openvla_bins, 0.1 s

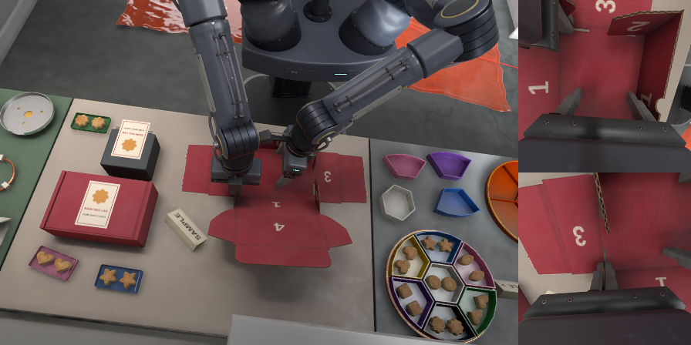R -59 42 854, -8 48 87, 100 7 5, 2. L 56 -14 890, -28 40 87, 4 -90 43, 84. Base. Camera 811, 7 -42 -90

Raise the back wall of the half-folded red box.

128 128 128 128 128 129 79 128 129 129 128 128 128 195 128 128 128
